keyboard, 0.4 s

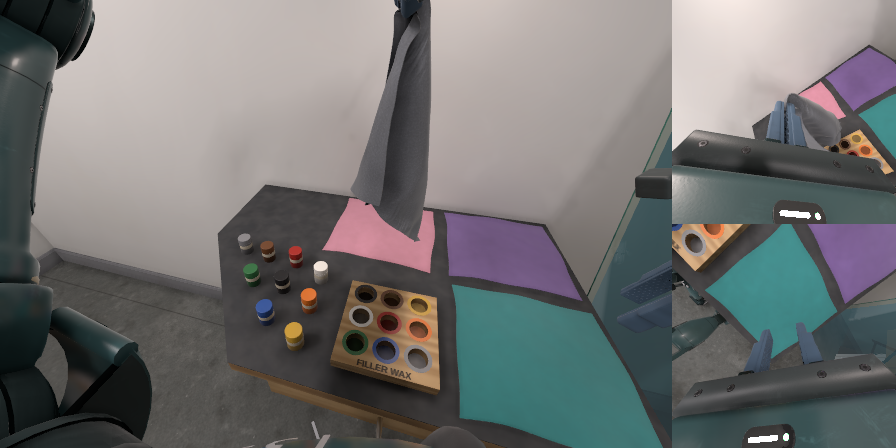R 353 265 183, -1 98 22, 63 -16 76, 34. L 72 -19 346, 27 52 81, 51 63 -58, 3. Base. Head 22 38. Camera 1257, 0 61 79, 100 0 0

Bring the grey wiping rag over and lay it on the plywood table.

B -5 -35 -0.2
